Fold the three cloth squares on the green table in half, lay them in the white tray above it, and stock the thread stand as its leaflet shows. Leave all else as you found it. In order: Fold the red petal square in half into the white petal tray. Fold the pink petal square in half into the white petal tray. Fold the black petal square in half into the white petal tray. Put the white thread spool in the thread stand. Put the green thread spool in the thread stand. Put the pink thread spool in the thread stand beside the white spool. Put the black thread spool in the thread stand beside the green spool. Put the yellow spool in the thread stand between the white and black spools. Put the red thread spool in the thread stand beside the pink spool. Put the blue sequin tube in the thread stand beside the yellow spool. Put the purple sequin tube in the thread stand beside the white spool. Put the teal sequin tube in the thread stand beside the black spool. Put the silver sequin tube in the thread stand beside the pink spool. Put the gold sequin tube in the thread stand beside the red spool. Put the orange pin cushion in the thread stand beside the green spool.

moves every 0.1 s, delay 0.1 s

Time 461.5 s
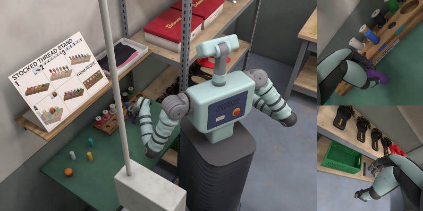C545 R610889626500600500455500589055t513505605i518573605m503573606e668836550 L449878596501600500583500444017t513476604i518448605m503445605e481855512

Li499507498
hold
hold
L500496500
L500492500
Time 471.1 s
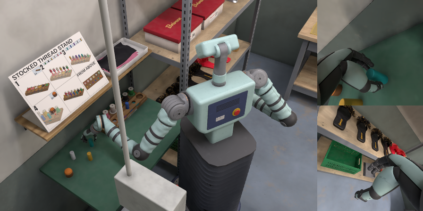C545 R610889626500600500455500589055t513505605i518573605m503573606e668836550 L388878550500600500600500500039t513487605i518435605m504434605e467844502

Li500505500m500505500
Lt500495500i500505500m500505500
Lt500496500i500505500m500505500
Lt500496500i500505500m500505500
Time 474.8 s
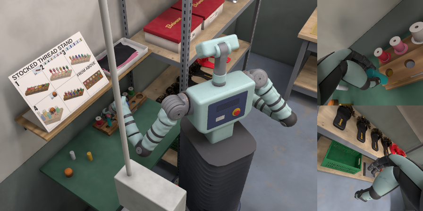C545 R610889626500600500455500589055t513505605i518573605m503573606e668836550 L417860577500600500596500471017t513476604i518447605m503446605e471849511

L527496534500510500500e500503518
L527496535500510499500e499502519
L527497535501510499500
L527497535501510500500
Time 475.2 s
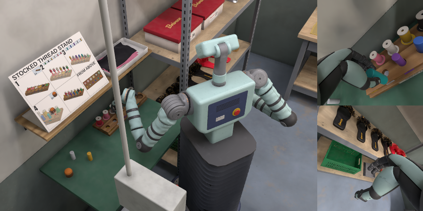C545 R610889626500600500455500589055t513505605i518573605m503573606e668836550 L431859594500600500589500455017t513476604i518447605m503446605e471851522

L525498536500510500500
L524499537500511499500
L523499537501511499500
L520499536501510500500
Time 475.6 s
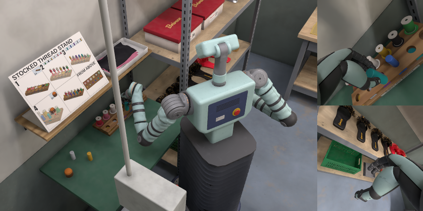C545 R610889626500600500455500589055t513505605i518573605m503573606e668836550 L440859608500600499582499443017t513476604i518447605m503446605e472851530

L517500535500509500500
L511502534500508500500
L506504531501506500500e492491518
L502504528501505500500
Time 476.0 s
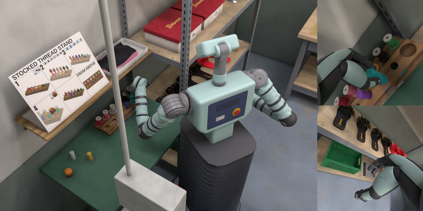C545 R610889626500600500455500589055t513505605i518573605m503573606e668836550 L447860624500600499574499433017t513476604i518447605m503446605e472849541

L500504525501505499500
L499503519
L499501512501502500500
L500499505
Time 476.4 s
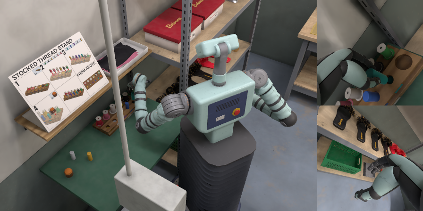C545 R610889626500600500455500589055t513505605i518573605m503573606e668836550 L447862634501600500570499429017t513476604i518447605m503446605e469846548

hold
hold
hold
hold
hold
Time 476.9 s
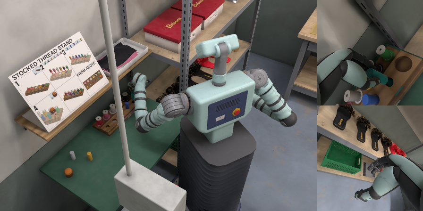C545 R610889626500600500455500589055t513505605i518573605m503573606e668836550 L447862635501600500569500428017t513476604i518447605m503446605e469845549

L500499498
hold
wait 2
L500500499
L500502499
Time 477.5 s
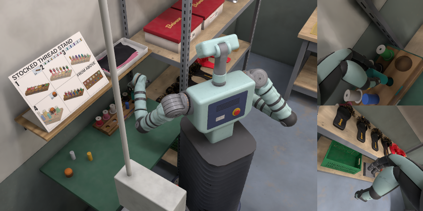C545 R610889626500600500455500589055t513505605i518573605m503573606e668836550 L447863635501600500569500428017t513476604i518447605m503446605e469845549

L500506499
L500509499
L500509499
L500509499
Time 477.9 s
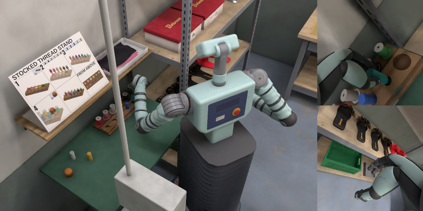C545 R610889626500600500455500589055t513505605i518573605m503573606e668836550 L447866635501600500569500428017t513476604i518447605m503446605e469846548

L500507499
L500505499
L501505499
L501506499t500490498
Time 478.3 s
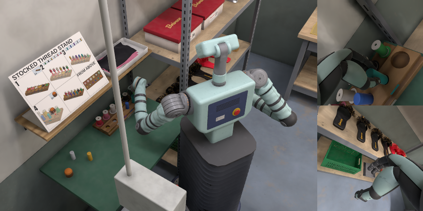C545 R610889626500600500455500589055t513505605i518573605m503573606e668836550 L447870635501600500569500428017t513476604i518447605m503446605e469846546

L500505500
L500504500
L500503499
hold
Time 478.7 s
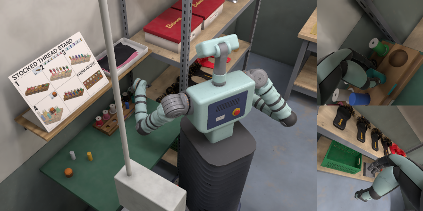C545 R610889626500600500455500589055t513505605i518573605m503573606e668836550 L447873635501600500569500428017t513477605i518448605m503446605e470847546

L500500499
hold
hold
Lt500491498i499505498m500503499
Lt500497500i500502500m500501500
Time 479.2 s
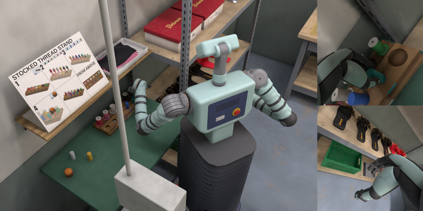C545 R610889626500600500455500589055t513505605i518573605m503573606e668836550 L447874635501600500569500428017t512477605i518448605m503446605e470847546

Lt500501500i500499500m500499500
Lt500501500i500499500
Lt500502500i500498500m500498500
Lt500502500i500497500m500497500
Lt500505500i500493500m500494500
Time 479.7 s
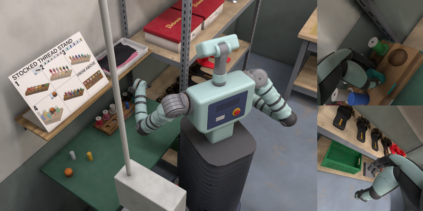C545 R610889626500600500455500589055t513505605i518573605m503573606e668836550 L447874635501600500569500428022t512479605i518446606m503444605e470847546

Lt500506500i500491500m500493500
hold
hold
Lt501501500
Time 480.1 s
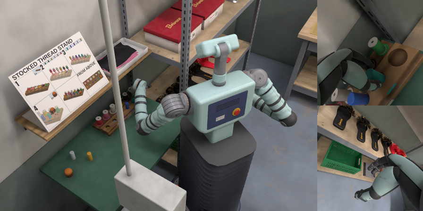C545 R610889626500600500455500589055t513505605i518573605m503573606e668836550 L447874635501600500569500428034t512484605i518437606m503438605e470847546

hold
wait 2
L501495499
L501490499
L500484499
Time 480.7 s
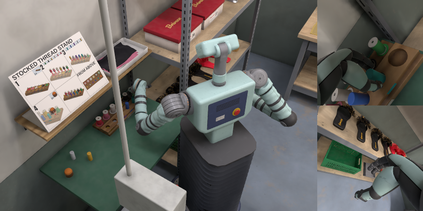C545 R610889626500600500455500589055t513505605i518573605m503573606e668836550 L447873635501600500569500428036t513485605i518436606m503437605e470847546

L499480499t500502500i500498500m500498500
L496480494500498500500m500497500
L492483488500497500500
L485488478500495500500e494500487
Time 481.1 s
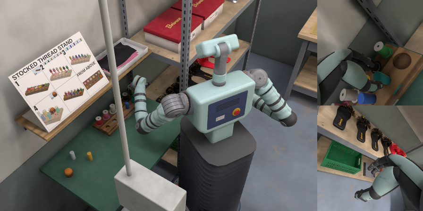C545 R610889626500600500455500589055t513505605i518573605m503573606e668836550 L446865633501600500571500429039t513487605i518435606m503435605e469846546

L478492468500492500500e493501479
L474496463500490500500
L472497461499490500500
L472498461499490500500
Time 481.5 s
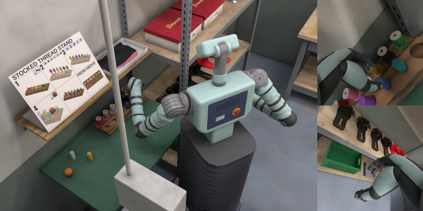C545 R610889626500600500455500589055t513505605i518573605m503573606e668836550 L437863622501600500577500437040t513487605i518434606m503434605e467847539

L472498460500490501500
L472498460500490501500
L472498461499490500500
L472497461499490500500e495495476
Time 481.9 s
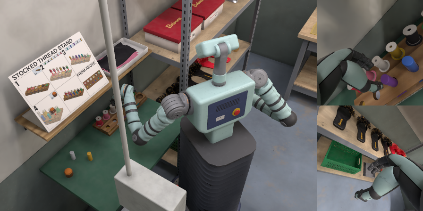C545 R610889626500600500455500589055t513505605i518573605m503573606e668836550 L424862605500600501586500449040t513487605i518434606m503434605e465847527

L472497461500490500500e495494476
L472498461500490500500e497495477
L472499461500490501500e497495479
L472499461499490501500
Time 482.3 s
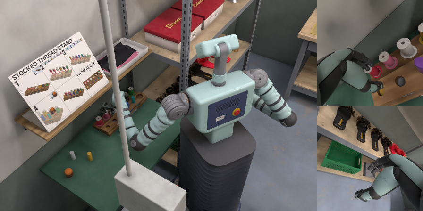C545 R610889626500600500455500589055t513505605i518573605m503573606e668836550 L411862588501600501593499463040t513487605i518434606m503434605e463845517

L472500461499491500500
L473501461500491500500
L473502461500491501500
L472502461499492501500
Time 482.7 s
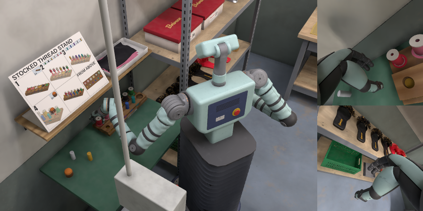C545 R610889626500600500455500589055t513505605i518573605m503573606e668836550 L398863571501600501597499476040t513487605i518434606m503434605e462842508

L472501461499492500500
L472501462500491500500
L472502462500491501500
L473501462499492501500
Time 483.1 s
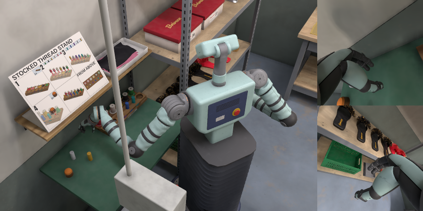C545 R610889626500600500455500589055t513505605i518573605m503573606e668836550 L385864554501600501599499489040t513487605i518434606m503434605e461839502

L474501462499492500500
L475502465500493501500
L478503469500494501500
L482504474499495501500
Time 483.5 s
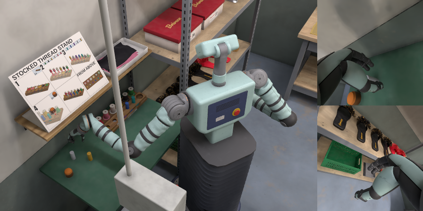C545 R610889626500600500455500589055t513505605i518573605m503573606e668836550 L373866538501600501600499501040t513487605i518434606m503434605e458834499

L486503479499497501500
L491502486500498500500
L495501492
L498499496
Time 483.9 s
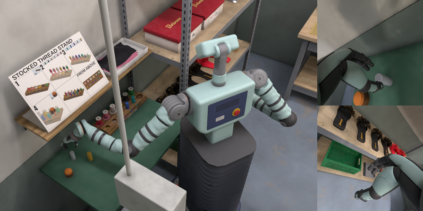C545 R610889626500600500455500589055t513505605i518573605m503573606e668836550 L366868528501600501600499506040t513487605i518434606m503434605e456831498

hold
hold
hold
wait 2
L501498502
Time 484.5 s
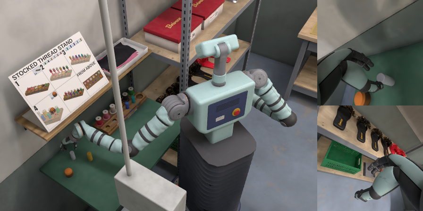C545 R610889626500600500455500589055t513505605i518573605m503573606e668836550 L365868527501600500600499506040t513487605i518434606m503434605e455831498

hold
hold
hold
L501500501
L501502501
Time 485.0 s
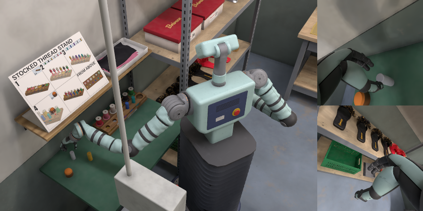C545 R610889626500600500455500589055t513505605i518573605m503573606e668836550 L365868527501600500600499506040t513487605i518434606m503434605e455831498

L501505500
L501508500
L500511500
L500512500
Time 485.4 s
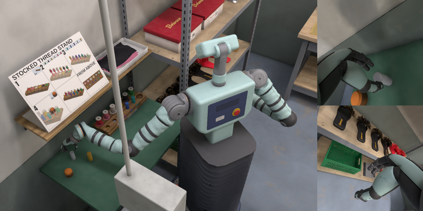C545 R610889626500600500455500589055t513505605i518573605m503573606e668836550 L365872528501600501600499506040t513487605i518434606m503434605e456832499

L501512501
L501510501
L501506500
L501503500
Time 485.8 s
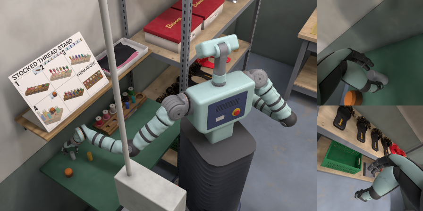C545 R610889626500600500455500589055t513505605i518573605m503573606e668836550 L365878528501600500600499506040t513487605i518434606m503434605e456833500

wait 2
L501498500
hold
Lt500496500i500503500m500503500
Lt500494500i500506500m500505500
Lm500505500
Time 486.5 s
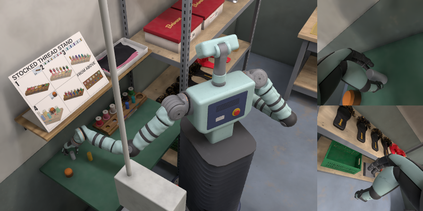C545 R610889626500600500455500589055t513505605i518573605m503573606e668836550 L365878527501600500600499506037t513485605i518436606m503435605e456833500

Lt500494500i500506500m500505500
Lt500495500i500506500m500505500
Lt500495500i500506500m500505500
Lt500495500i500506500m500505500
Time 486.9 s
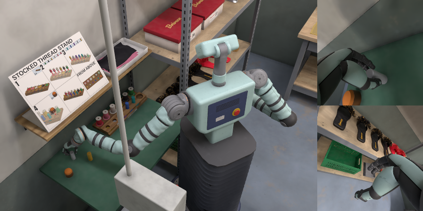C545 R610889626500600500455500589055t513505605i518573605m503573606e668836550 L365878527501600500600499506023t513479605i518443606m503442605e456833500

Lt500495500i500506500m500505500
Lt500499500m500501500
Lt500495498i499503499m500501499
Lt501490497i499505498m501502499
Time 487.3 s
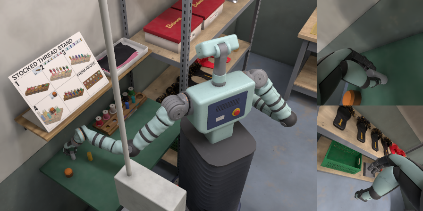C545 R610889626500600500455500589055t513505605i518573605m503573606e668836550 L365878527501600500600499506019t513478605i518448606m503445606e456833500

Lt501488497m501503499
Lt501491498
Lt500492498m500503499
hold
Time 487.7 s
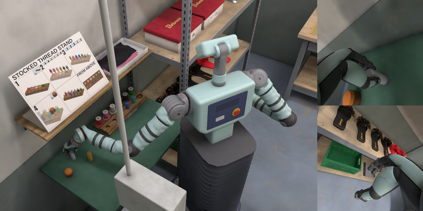C545 R610889626500600500455500589055t513505605i518573605m503573606e668836550 L365878527501600500600499506017t513476605i518447606m504444606e456833500

hold
L501495500
L501491501
L501485501
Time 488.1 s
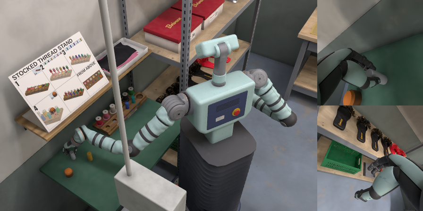C545 R610889626500600500455500589055t513505605i518573605m503573606e668836550 L365877527501600500600499506017t513476605i518447606m503444606e456833500

L503480503
L509480509500501500500
L516482517500503500500
L522485524500505500500e507505495
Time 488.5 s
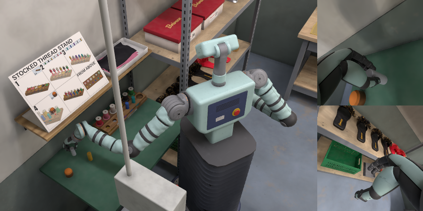C545 R610889626500600500455500589055t513505605i518573605m503573606e668836550 L368870530501600500600499505017t512476605i518447606m503444606e457833499

L526488529500506500500t501491498i500506498m500504499
L528489531500506500500t502490497m500504498
L529489531500507500500t502489497i500507498
L529490532500507499500
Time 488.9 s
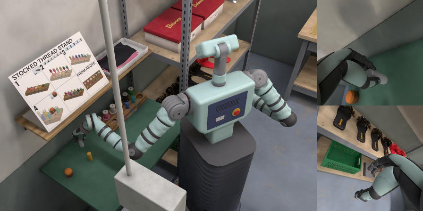C545 R610889626500600500455500589055t513505605i518573605m503573606e668836550 L379865542500600500600500496017t513476605i518448605m503445605e460836498

L529491533500507499500
L528493533500507500500
L527494534500507500500
L527496535501508499500
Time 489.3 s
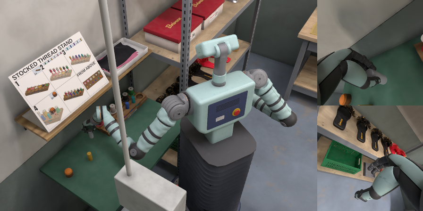C545 R610889626500600500455500589055t513505605i518573605m503573606e668836550 L392862556500600500599500486016t513475604i519448606m503445605e463840500

L526497535501508499500
L526497534500508500500
L526498534500508500500
L524498533500507499500
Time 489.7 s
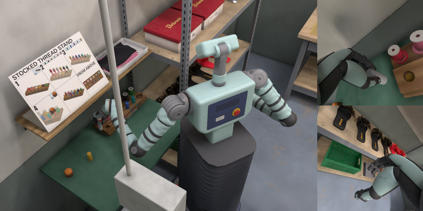C545 R610889626500600500455500589055t513505605i518573605m503573606e668836550 L403862571500600500597500474016t513475604i519448606m503445605e464843506

L522499531500506499500
L520500529501506500500
L518501527501506500500
L517501525500505500500
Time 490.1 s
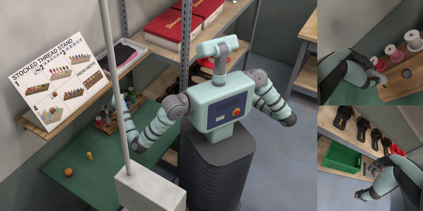C545 R610889626500600500455500589055t513505605i518573605m503573606e668836550 L413862585500600500594500465016t513475604i519448606m503445605e465846514

L515500523500504500500t500493498i499504498m500503499e500501514
L511500518500503499500e499500510
L507500510500502499500t500492498i499505498
L504499505501501500500
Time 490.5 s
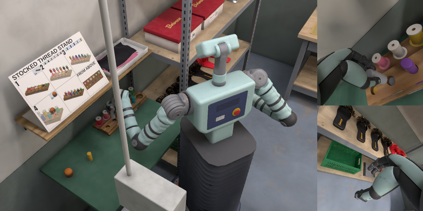C545 R610889626500600500455500589055t513505605i518573605m503573606e668836550 L419863594501600499592499460017t513476604i518448605m503445605e465847520

Lt501492498i500504499
hold
hold
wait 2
L500499498
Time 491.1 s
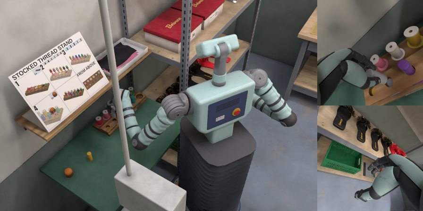C545 R610889626500600500455500589055t513505605i518573605m503573606e668836550 L419863594501600500591500459017t513476604i518448605m503445605e466847520

hold
L500498499
hold
hold
L501500500
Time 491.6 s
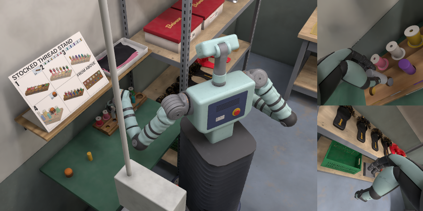C545 R610889626500600500455500589055t513505605i518573605m503573606e668836550 L419863594501600500591500459017t513476604i518448605m503445605e466847520

L501503500
L501506500
L501509500
L501509500
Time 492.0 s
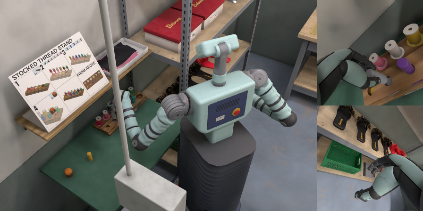C545 R610889626500600500455500589055t513505605i518573605m503573606e668836550 L419865594500600500591500459017t513476604i518448605m503445605e466847520

L501508499
L501507500
L500506500
L500505500
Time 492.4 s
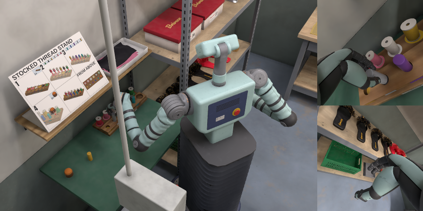C545 R610889626500600500455500589055t513505605i518573605m503573606e668836550 L419870594501600500591500459017t513476604i518448605m503445605e467848518

L501505499
L501505500
L500505500
L500503500
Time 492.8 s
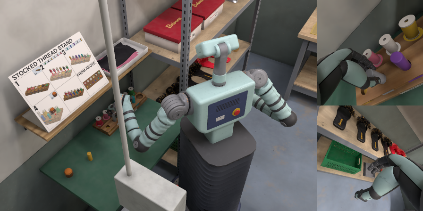C545 R610889626500600500455500589055t513505605i518573605m503573606e668836550 L419873594500600500591500459017t513476604i518448605m503445605e467848518

L501501500
hold
hold
L500499499t500494498i499504499m500502499
